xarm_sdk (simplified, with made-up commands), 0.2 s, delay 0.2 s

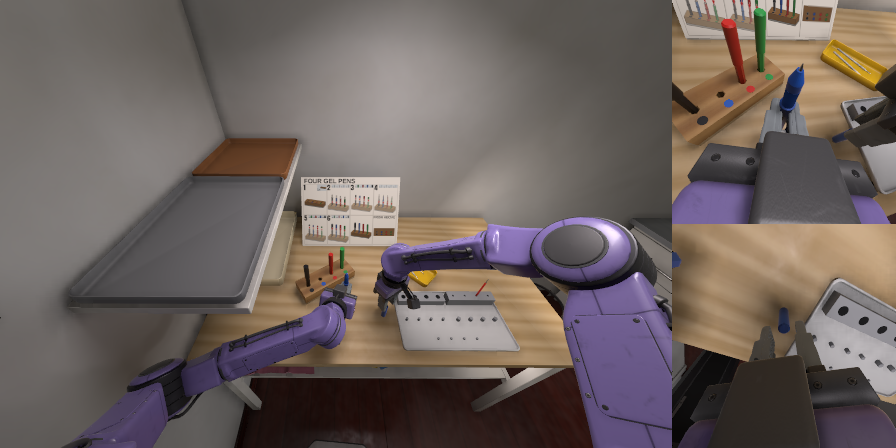R 522 -129 838, 0 0 -100, 63 -78 0, 30. L 545 3 872, 84 -21 -50, -24 -97 0, 11. Base. Camera 135 6 1492, 76 5 -65, 7 -100 0
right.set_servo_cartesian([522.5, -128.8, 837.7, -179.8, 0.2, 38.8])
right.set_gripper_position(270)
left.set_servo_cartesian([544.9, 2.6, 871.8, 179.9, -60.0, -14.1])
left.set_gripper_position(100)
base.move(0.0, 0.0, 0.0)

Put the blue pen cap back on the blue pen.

right.set_servo_cartesian([522.8, -128.7, 827.4, -179.9, 0.0, 38.6])
left.set_servo_cartesian([544.8, 2.6, 872.2, 179.9, -60.0, -14.1])
left.set_gripper_position(3)
